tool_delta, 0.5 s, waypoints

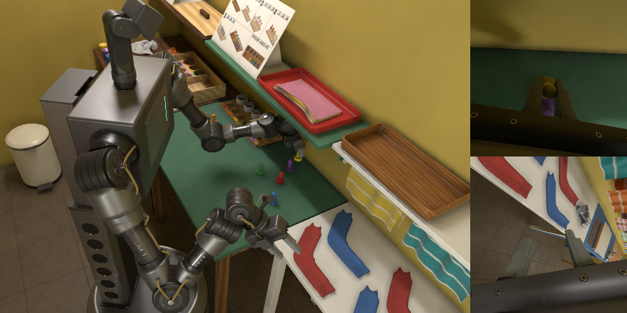R 188 885 624, 68 72 -14, 70 -69 -15, 50. L 337 1078 1279, 40 91 13, 31 0 -95, 17. Base. Camera 1155, 3 66 75, 100 -5 0

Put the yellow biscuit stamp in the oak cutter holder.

R500500500 L418328457510500480498 B500500500
